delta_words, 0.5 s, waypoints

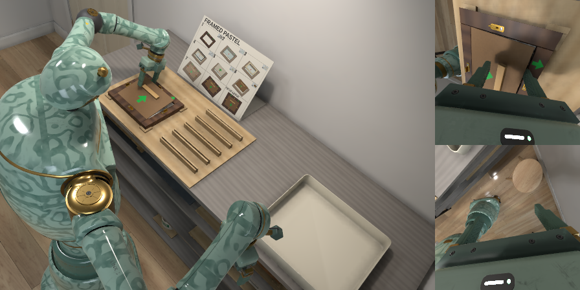R 152 881 373, -1 100 1, 37 1 -93, 110. L -173 1093 1253, -25 94 -25, 66 35 66, 70. Base. Camera 1162, 10 76 64, 99 -13 0

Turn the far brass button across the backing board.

R right 0 L right 7 down 6 away 7 tipaway 0 close 1 B500500500
